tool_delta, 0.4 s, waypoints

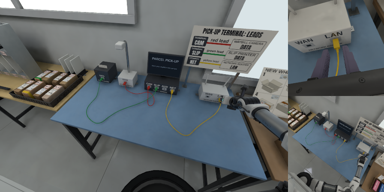R 516 533 516, 21 64 74, 96 0 -27, 28. Base. Camera 625, 0 69 72, 100 0 0

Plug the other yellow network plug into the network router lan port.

R497500414501500500500 B500500500
